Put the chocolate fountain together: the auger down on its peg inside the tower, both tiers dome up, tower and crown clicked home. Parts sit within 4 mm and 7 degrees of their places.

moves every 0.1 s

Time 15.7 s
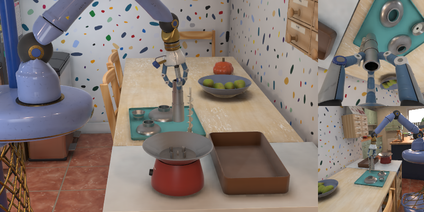C520 R518625676513598511484491598032t500477646i521513647m479512646e456516630

R486463468500504500500t500529484i465477474m533481477
R481472458500505500500t500530482i463477471m534481475
R479478454500505501500t500530483
R478481451499506501500
R478481450499506501500
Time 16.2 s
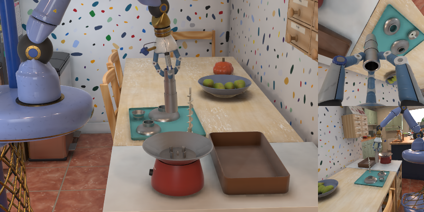C520 R509610654515598510493491599031t500477646i521513646m480512645e439502617

R479481450499506501500
R481483449500506501500
R485485447500506501500
R489486445499506501500
R494489445499506501500
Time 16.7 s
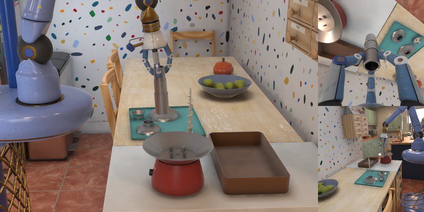C520 R500601626516598508504491599031t500477646i521513646m480512645e422496610

R499492444499507501500
R506495443499507500500
R510497444500507500500i463476471m533480476
R514500445500507500500
R518502446499506500500
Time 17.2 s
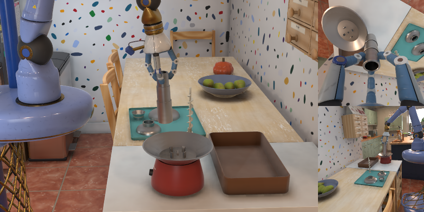C520 R504599596516598507517490598031t500477646i521513646m480512645e424496604

R519503447499506500500
R519503449499507500500
R517503456499506499500
R514504465499505499500
R508505478
